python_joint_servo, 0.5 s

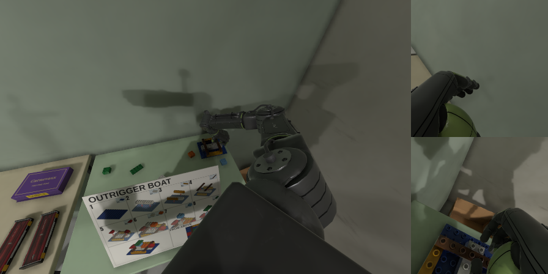R joints 44 66 -71 76 53 -85 148, 385 -562 38, 14 1 -99, -62 -78 -10, 15, tips 17 26 107, 17 68 108, 6 44 71, -10 40 62, -22 39 56. L joints 60 27 -10 108 47 -86 86, 575 163 556, 41 -84 -37, -89 -45 4, 96, tips 15 12 123, 21 -106 124, 4 -106 125, -13 -107 122, -28 -104 102. Torso joints 459. Base. Head -50 46. Camera 75 -63 689, 45 -53 -72, -76 -64 0
right.servo_j([0.771, 1.144, -1.231, 1.327, 0.932, -1.491, 2.577])
right.gripper.move(0.015)
right.move_thumb(0.017, 0.026, 0.107)
right.move_index(0.017, 0.068, 0.108)
right.move_middle(0.006, 0.044, 0.071)
right.move_ring(-0.010, 0.040, 0.062)
right.move_little(-0.022, 0.039, 0.056)
left.servo_j([1.053, 0.477, -0.172, 1.892, 0.823, -1.498, 1.510])
left.gripper.move(0.096)
left.move_thumb(0.015, 0.012, 0.123)
left.move_index(0.021, -0.106, 0.124)
left.move_middle(0.004, -0.106, 0.125)
left.move_ring(-0.013, -0.107, 0.122)
left.move_little(-0.028, -0.104, 0.102)
torso.move(0.459)
base.move(0.000, 0.000, 0.000)
head.move(-0.870, 0.801)

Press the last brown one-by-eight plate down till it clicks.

right.servo_j([0.745, 1.143, -1.233, 1.299, 0.929, -1.452, 2.567])
right.move_thumb(0.017, 0.025, 0.107)
right.move_middle(0.006, 0.043, 0.074)
right.move_ring(-0.010, 0.040, 0.066)
right.move_little(-0.021, 0.039, 0.059)
left.servo_j([1.054, 0.476, -0.173, 1.891, 0.823, -1.497, 1.509])
